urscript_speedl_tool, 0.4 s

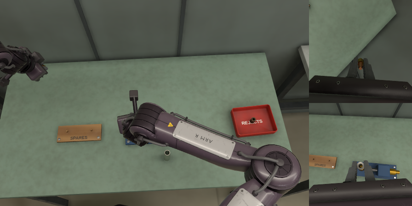R -81 834 351, -12 82 56, 98 -1 22, 16. L -431 824 543, -1 88 47, -63 -37 69, 13. Base. Camera 1052, -2 90 43, 100 2 0

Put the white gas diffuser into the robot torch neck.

speedl(in_tool([-0.007, 0.000, 0.010, 0.01, -0.02, 0.01]), a=5) # right
rq_move(225) # right
speedl(in_tool([0.000, 0.000, 0.000, 0.00, 0.00, 0.00]), a=5) # left
rq_move(255) # left
set_base([0.000, 0.000, 0.000])
